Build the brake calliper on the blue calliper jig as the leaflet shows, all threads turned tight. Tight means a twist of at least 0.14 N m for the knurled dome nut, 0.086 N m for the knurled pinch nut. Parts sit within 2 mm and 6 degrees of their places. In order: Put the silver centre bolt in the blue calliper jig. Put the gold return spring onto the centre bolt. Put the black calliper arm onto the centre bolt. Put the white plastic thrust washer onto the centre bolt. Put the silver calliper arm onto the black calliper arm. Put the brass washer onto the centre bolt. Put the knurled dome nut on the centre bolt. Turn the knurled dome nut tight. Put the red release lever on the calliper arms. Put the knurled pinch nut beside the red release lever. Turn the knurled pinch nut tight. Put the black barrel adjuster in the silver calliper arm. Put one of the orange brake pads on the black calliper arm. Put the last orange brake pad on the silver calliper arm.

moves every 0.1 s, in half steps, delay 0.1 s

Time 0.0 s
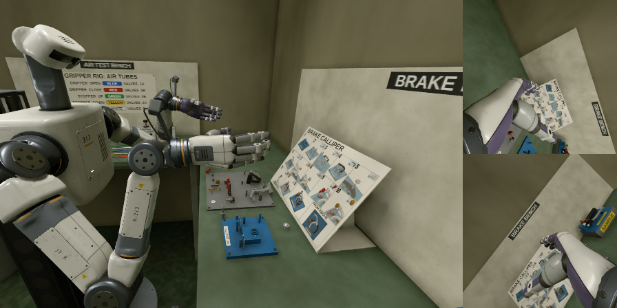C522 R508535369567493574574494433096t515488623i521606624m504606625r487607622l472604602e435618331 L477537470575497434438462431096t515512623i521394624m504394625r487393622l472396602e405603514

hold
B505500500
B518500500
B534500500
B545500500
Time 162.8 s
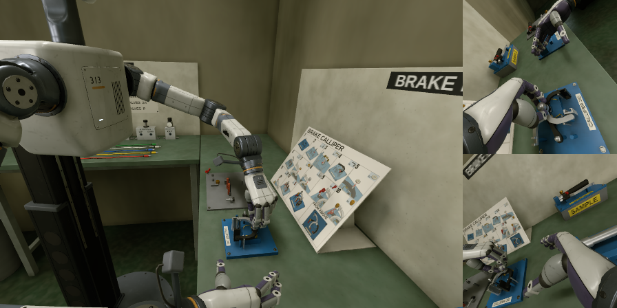C522 R509597327524536590597500474096t515488623i521606624m504606625r487607622l472604602e392575290 L519602373500600500467500595012t516466624i525439625m506439625r490460562l479461556e479542470

L502500500500578500500t500485495r500500497l501499498
L500500498500578500500
L500500500500578500500t496486495i498510497m501506498r500499498l500499498
L498500500500578500500
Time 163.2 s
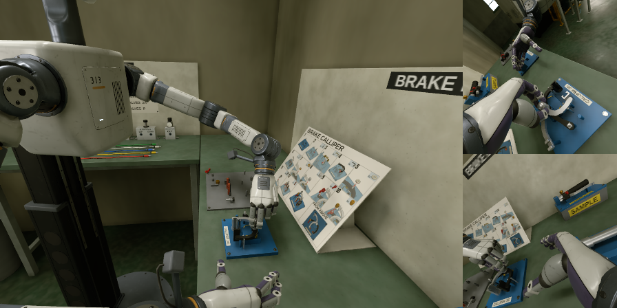C522 R509597327524536590597500474096t515488623i521606624m504606625r487607622l472604602e392575290 L519602373500600500513500599010t520465623i524439625m505442624r490460559l479460553e480542462

L498500500500578500500
L498500500500580500500t492487495i498512496r499499499l500499499
L498500500500568498500
L496500502502542498500m500503499r500499499l500499499
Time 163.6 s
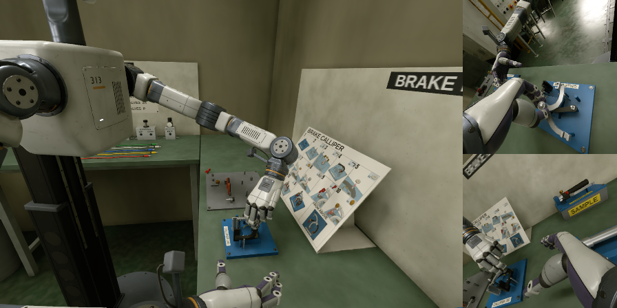C522 R510598327524536590597500474096t515488623i521606624m504606625r487607622l472604602e392575290 L520602372500600499561501579010t521465623i524438626m506443624r490459557l479459552e480540444

Lt491485494m500501499r500499499
hold
L498500504
L498498500500500500500t490486494i498511496r500499499
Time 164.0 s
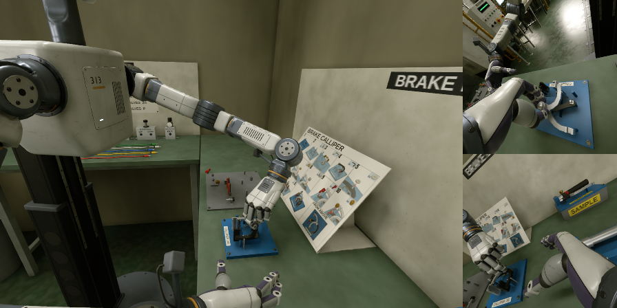C522 R509597327524536590597500474096t515488623i521606624m504606625r487607622l472604602e392575290 L519602372500600499574501567010t520465623i524439625m505443624r490458556l478458551e479537435

hold
hold
hold
L498500500500500500500
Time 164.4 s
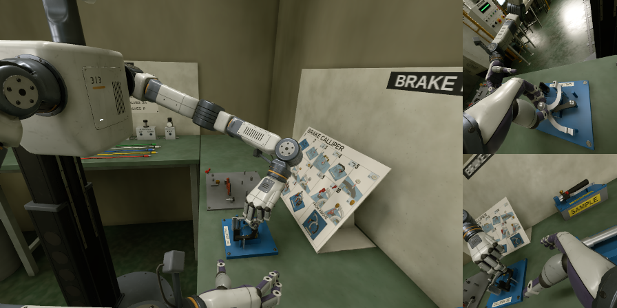C522 R509597327524536590597500474096t515488623i521606624m504606625r487607622l472604602e392576290 L519602372499600499573501568010t519466623i524439625m505443624r490457556l478458551e479537435

hold
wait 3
Lt496492498i499505499m501502500
Lt500499500i500501500m500501500
Lt500502500i500498500m500498500
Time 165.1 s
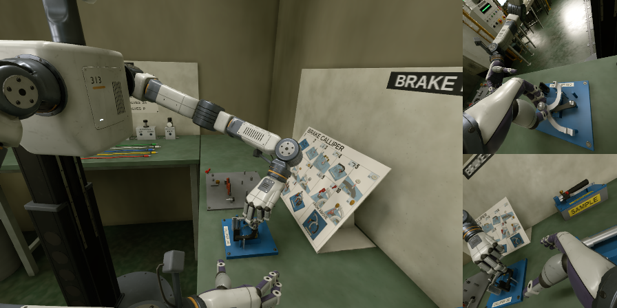C522 R509597327524536590597500474096t515488623i521606624m504606625r487607622l472604602e392575290 L519602372499600498573502568011t516467623i525439625m506442624r490457556l478458551e479538435

L500500500t500503500i500496500m500495500
hold
hold
hold
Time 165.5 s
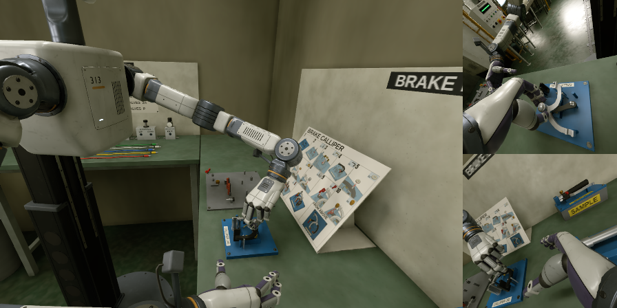C522 R509597327524536590597500474096t515488623i521606624m504606625r487607622l472604602e392576290 L519602372499600499574501568019t517471624i525435625m505437624r490457556l478458551e478538435

hold
L502494500
L500484502502502498500t499500500i500499500m500498500r500501502l500501502
L500472504t499501501i499498500m500497501r500501503l501502503e511484519
L500464504t499502501r500502507l501502506e513478523
L500464502m501498501r500500505l500501503
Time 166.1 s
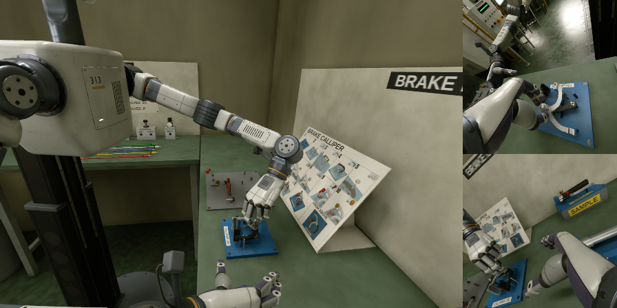C522 R509597327524536590597500474096t515488623i521606624m504606625r487607622l472604602e392576290 L519599372500600500574500567021t516471624i524434625m505436624r490458557l478459553e479536437

Lr500501503
Lr500500502l500500502
L500500498r500500502
Lr500500502
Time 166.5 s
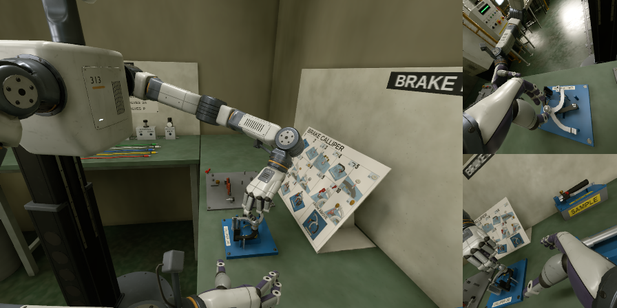C522 R509597327524536590597500474096t515488623i521606624m504606625r487607622l472604602e392575290 L519595373500600500574500567024t516473625i524433625m506434625r490459563l478460556e481534439

Lr500500502l500500501
Lt500504500i500495501m500502498
Lt499515502i498483503m499514487
Lt499528501i495472501m499521470
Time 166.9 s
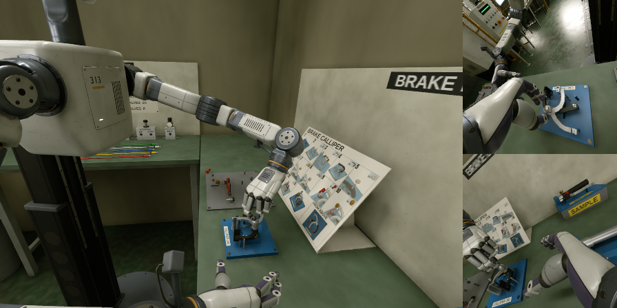C522 R509597327524536590597500474096t515488623i521606624m504606625r487607622l472604602e392575290 L519594372500600500574500567025t515473625i524432626m506434625r490459565l478460558e481534439

Lt500533498i496469497m499518459l501500501
Lt500525496i494478495m501507468
Lm501501480
Lm501501491
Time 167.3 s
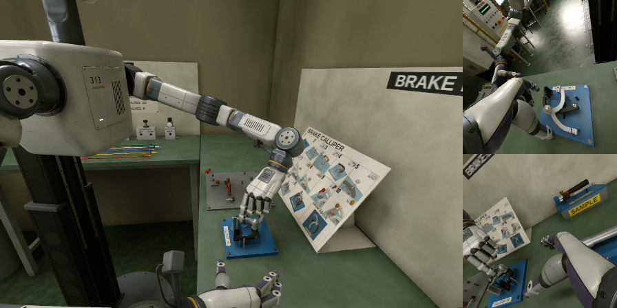C522 R509597327524536590597500474096t515488623i521606624m504606625r487607622l472604602e392575290 L519594372500600500574500567068t515509624i518396624m506456581r490459565l479460559e481534439

Lm500501496
Li499500500
hold
Lt500499501i499502501
L498496508500498500500t501484501i500518499
L493488520500494500500t500482498i500518498
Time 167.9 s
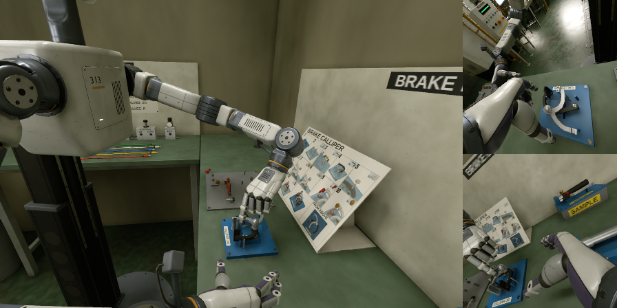C522 R509597327524536590597500474096t515488623i521606624m504606625r487607622l472604602e392575290 L519594372500600500574500567071t515512623i515395624m506457575r490459566l479460559e481534439

L486488541500490500500t500486497i500514494
L474498561498490502500t500492492i501512484
L467508580498492502500t501490485i501511486e497518622
L460516594498492502500t501489486i500503492e488516630
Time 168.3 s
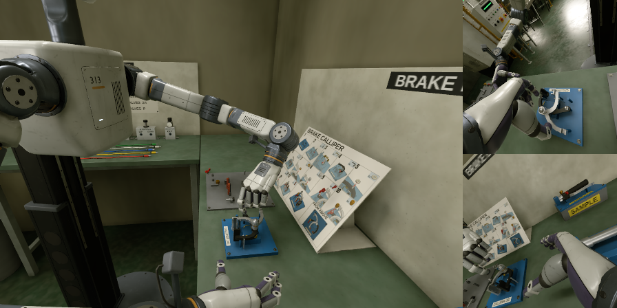C522 R509597327524536590597500474096t515488623i521606624m504606625r487607622l472604602e392575290 L516593379500600500570500571041t515493620i515417617m506457575r490459566l479460559e482536453

L458516602500492502500t500495492i500501498
L456520604500490502500i500501499
L456518604500490500500t500497500i501506498m500500498r500500499l500500499
L456518602498490502500t500500499i500500499m500500499r500501501l500501500
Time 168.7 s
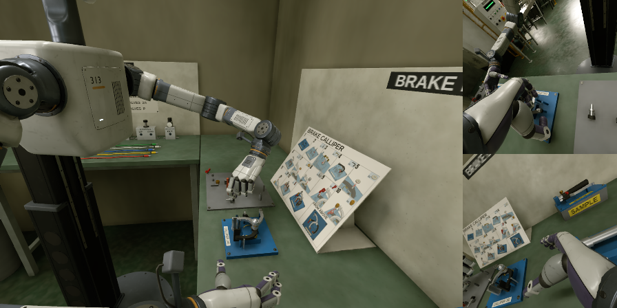C522 R509597327524536590597500474096t515488623i521606624m504606625r487607622l472604602e392576290 L508596399500600499566501575029t516484608i516423608m506457575r490459566l479460559e478539479

L458516602498492502500t500496498i500502499m500500499r500501500e452502603
L458518602500492502500t501500499i500498500m500500501r500500501e446496599
L458518604500492502500e442492593
L456518602500490502500t500501500i500499501
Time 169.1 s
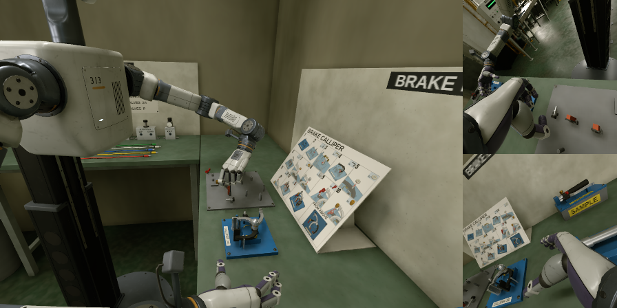C522 R509597327524536590597500474096t515488623i521606624m504606625r487607622l472604602e392576290 L500599417500600498562502579025t516481606i516425607m506457573r490460566l479461559e468540500

L456518602500490502500
L456518604500492500500
L458520604498492500500
L458518602498492502500
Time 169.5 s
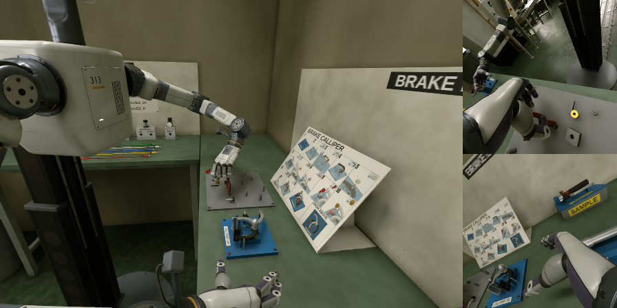C522 R509597327524536590597500474096t515488623i521606624m504606625r487607622l472604602e392575290 L490603440500600498556502583026t516482606i516424608m506457574r490460566l479461559e454538517

L458518602500490502500e428470560
L458518602500490502500e429464554
L458518600500492500500
L461516590500492500500
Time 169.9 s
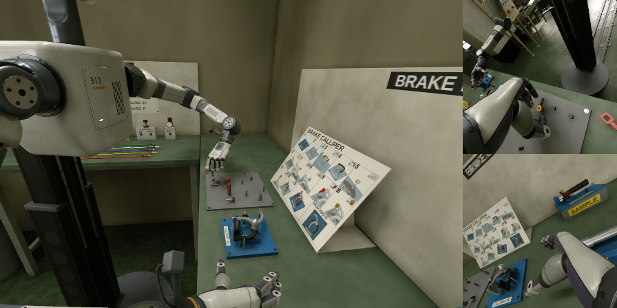C522 R509597327524536590597500474096t515488623i521606624m504606625r487607622l472604602e392576290 L482607460499600497550503586026t516482606i516424608m506457574r490460566l479461559e439533530

L465516584500492500500
L470512572500494502500
L476514563500494502500
L479514551500494502500
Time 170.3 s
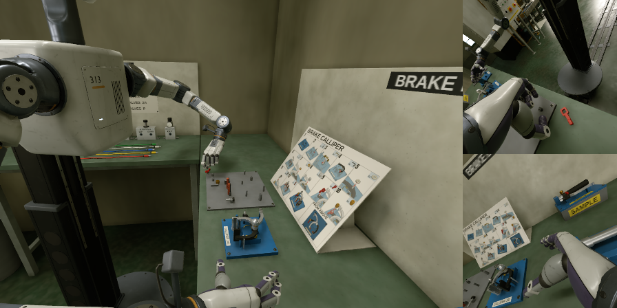C522 R509597327524536590597500474096t515488623i521606624m504606625r487607622l472604602e392575290 L474610477500600496546504589026t516482606i516424608m506457574r490460566l479461559e427527536

L484518537500494500500
L491520523500494500500
L495518512500494500500
hold
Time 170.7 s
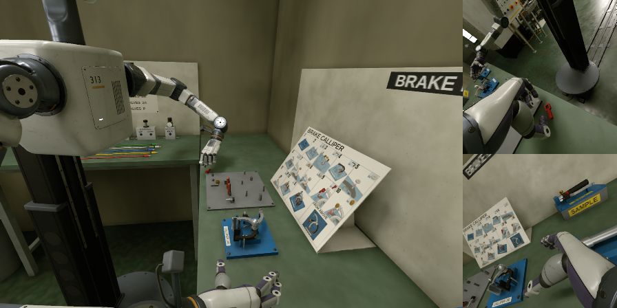C522 R509597327524536590597500474096t515488623i521606624m504606625r487607622l472604602e392575290 L471613485499600496543504590026t516482606i516424608m506457574r490460566l479461559e423525538

hold
hold
L500500500
L500504500
L500510500502500500500
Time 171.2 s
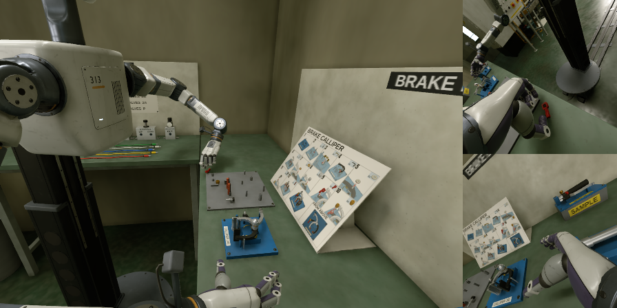C522 R509597327524536590597500474096t515488623i521606624m504606625r487607622l472604602e392575290 L471614486499600496540504591026t516482606i516424608m506457574r490460566l479461559e423525538

L500514500504502500500
L500514500
L500512500
L500512500502500498500
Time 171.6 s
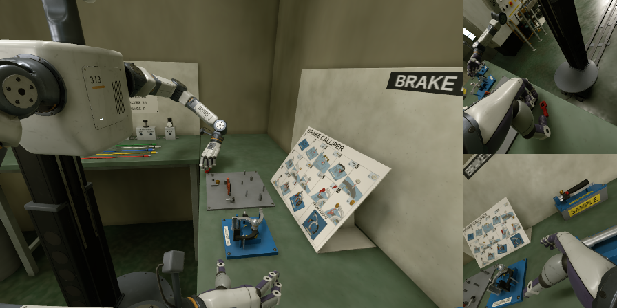C522 R509597327524536590597500474096t515488623i521606624m504606625r487607622l472604602e392575290 L471617486499600498541502591026t516482606i516424608m506457574r490460566l479461559e424526538

L500512500
L500512498502500500500
L500512500502500500500
L500512500502500500500
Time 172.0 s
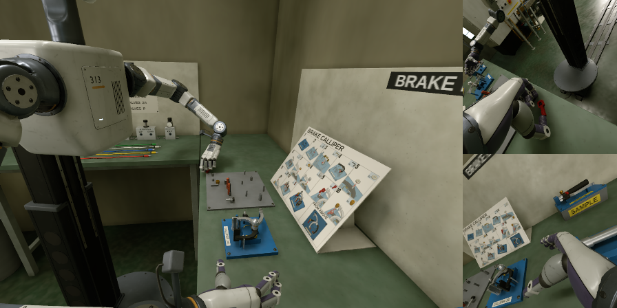C522 R509597327524536590597500474096t515488623i521606624m504606625r487607622l472604602e392575290 L471619486500600499541501591026t516482606i516424608m506457574r490460566l479461559e424527537

L500512500
L500514500
L500512500
L500500500
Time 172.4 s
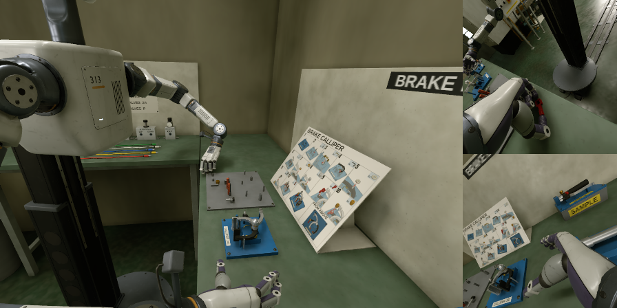C522 R509597327524536590597500474096t515488623i521606624m504606625r487607622l472604602e392575290 L471621486500600499541501591026t516482606i516424607m506457574r490460566l479461559e425528537

hold
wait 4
Li500501500
Lt500496500i500505500
Lt501496500
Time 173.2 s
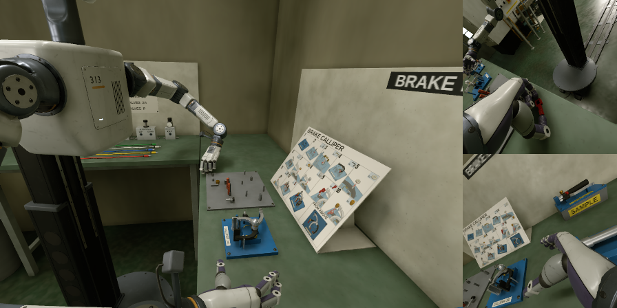C522 R509597327524536590597500474096t515488623i521606624m504606625r487607622l472604602e392575290 L471621486500600500541500591026t516482606i516424608m506457574r490460566l479461559e425528537

Lt501496500i501505500
Lt500499500i500502500
Lt499500500i500502499m500500499r500500499
L500502500t500498499i501504498m500500497r500500497l500499498
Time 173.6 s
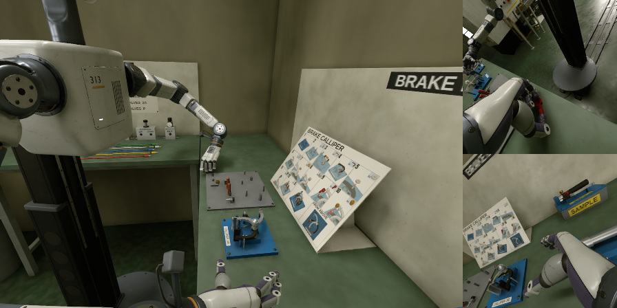C522 R509597327524536590597500474096t515488623i521606624m504606625r487607622l472604602e392575290 L471621486500600500541500591021t517479606i517429608m506457574r490460566l479461559e425528537

L500504500l501500497
L500504500t501495499i501505499m500500497r500500497l501499497
L500504500m500500497r500500497l501499497
L500506500m500500497
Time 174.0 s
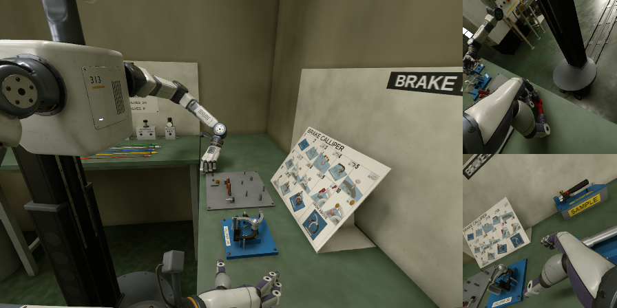C522 R509597327524536590597500474096t515488623i521606624m504606625r487607622l472604602e392575290 L471622486500600500541500591020t517478606i517430607m506457571r490460563l479461557e425528537

Lm500500497r500500497l500500498
Lm500500497r500500497l500500498
L498504500
Lm500500497r499499497l500499498
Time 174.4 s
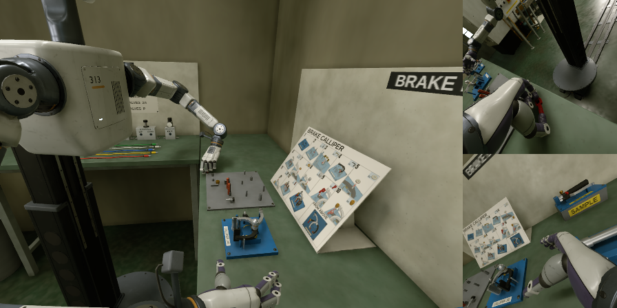C522 R509597327524536590597500474096t515488623i521606624m504606625r487607622l472604602e392575290 L471622486500600500541500591020t517478606i517430607m506456567r491460559l479460553e425528537

hold
hold
L500486500500496500500m500499498r500499499l500499499
L500468498500492500500
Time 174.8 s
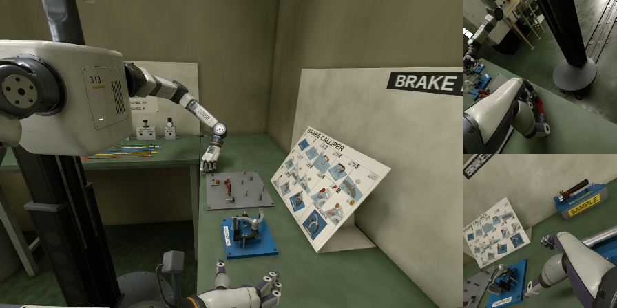C522 R509597327524536590597500474096t515488623i521606624m504606625r487607622l472604602e392575290 L471621486500600500541500591020t517478606i517429607m506456564r490459557l479459552e425528537

L505456486500484500500
L510458473500476500500r500499499
L519466453500468500500
L524476441500462500500
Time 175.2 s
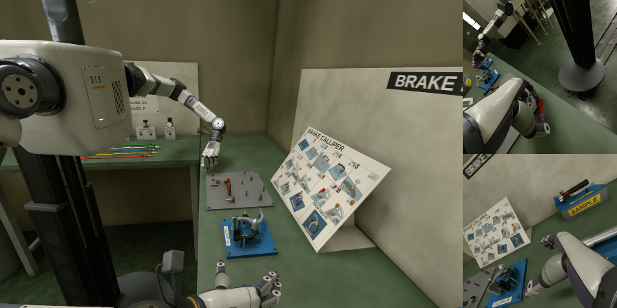C522 R509597327524536590597500474096t515488623i521606624m504606625r487607622l472604602e392575290 L472614482500600500529500596020t517478606i517429608m506455563r490458556l478458551e422525538

L526482431500460500500
L526486431500460500500
L526486429500460500500
L526486429500460500500
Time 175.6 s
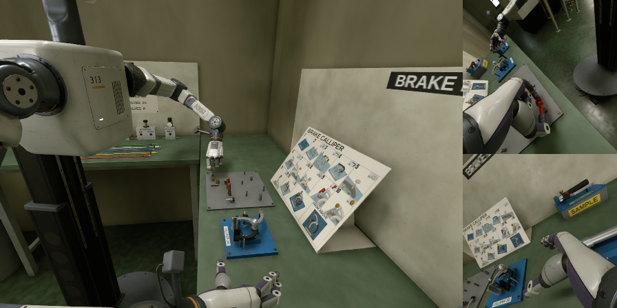C522 R509597327524536590597500474096t515488623i521606624m504606625r487607622l472604602e392575290 L477610469500600500502500600020t517478606i517429608m506455563r490458556l478458551e424525538

L526486429500458498500
L526486431500460498500
L526486429498460500500
L526486429498460500500
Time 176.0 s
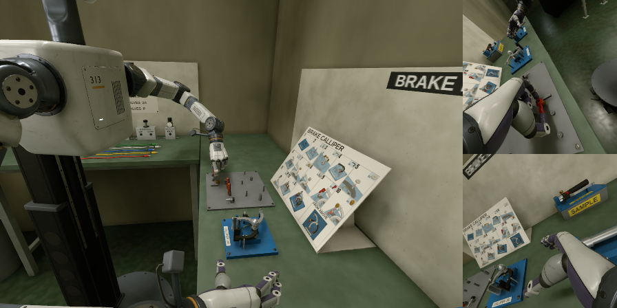C522 R509597327524536590597500474096t515488623i521606624m504606625r487607622l472604602e392575290 L483607455500600501475499597020t517478606i517429608m506455563r490458556l478458551e428529536

L526486429500458500500e539524476
L526486431500458500500
L528486430500458500500
L528486428500458500500
